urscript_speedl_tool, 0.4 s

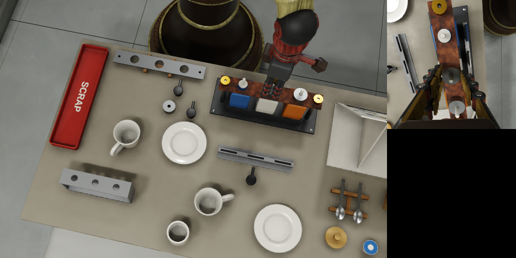R 207 1062 508, 0 100 0, 32 0 95, 34. Camera 1221, 0 94 34, 100 0 0

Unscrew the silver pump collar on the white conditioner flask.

speedl(in_tool([0.001, -0.001, -0.003, 0.01, 0.00, -2.08]), a=5)
rq_move(201)
